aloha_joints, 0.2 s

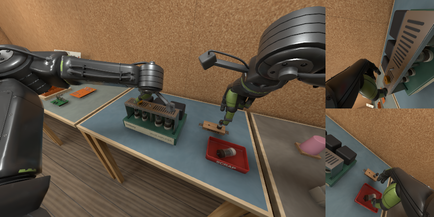R joints 123 36 -85 117 -91 100 -91, 409 -109 228, -1 0 -100, 98 -18 -1, 53, tips 15 13 124, 24 80 125, 7 81 125, -10 41 66, -21 39 59. L joints 124 36 -108 115 63 -98 46, 496 224 188, 13 70 -71, -98 19 0, 27, tips 15 -17 124, 15 -76 125, 6 -43 75, -10 -40 66, -21 -39 59. Torso joints 323. Camera 107 21 446, 78 19 -60, 24 -97 0
[2.172, 0.633, -1.878, 2.010, 1.095, -1.713, 0.802, 0.29, 0.015, -0.017, 0.124, 0.015, -0.076, 0.125, 0.006, -0.043, 0.075, -0.010, -0.040, 0.066, -0.021, -0.039, 0.059, 2.155, 0.626, -1.484, 2.045, -1.596, 1.752, -1.584, 0.55, 0.015, 0.013, 0.124, 0.024, 0.080, 0.125, 0.007, 0.081, 0.125, -0.010, 0.041, 0.066, -0.021, 0.039, 0.059, 0.323]

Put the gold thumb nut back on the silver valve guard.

[2.171, 0.628, -1.877, 2.004, 1.098, -1.718, 0.805, 0.28, 0.015, -0.017, 0.124, 0.015, -0.076, 0.125, 0.006, -0.043, 0.075, -0.010, -0.040, 0.066, -0.022, -0.040, 0.059, 2.155, 0.627, -1.484, 2.046, -1.596, 1.751, -1.584, 0.55, 0.015, 0.013, 0.124, 0.024, 0.080, 0.125, 0.007, 0.082, 0.125, -0.010, 0.041, 0.066, -0.021, 0.039, 0.059, 0.323]
